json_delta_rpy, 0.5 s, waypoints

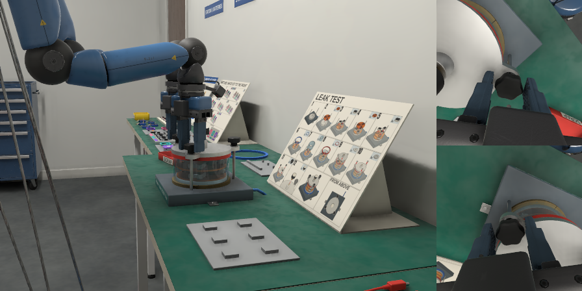R 455 -153 143, 0 0 -100, -52 85 0, 42. L 461 6 144, 1 0 -100, -52 85 0, 42. Base. Camera 174 -1214 342, 31 93 -18, 95 -31 1

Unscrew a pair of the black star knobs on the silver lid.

{"right": {"position": {"x": -0.4, "y": 0.1, "z": 0.3}, "rotation": {"roll": 0.0, "pitch": 0.0, "yaw": -10.9}, "grip": 0.25}, "left": {"position": {"x": 0.2, "y": 0.1, "z": -0.8}, "rotation": {"roll": -0.1, "pitch": 0.1, "yaw": -10.9}, "grip": 0.25}, "base": {"forward": 0.1, "left": 0.2, "turn_left": 0.0}}
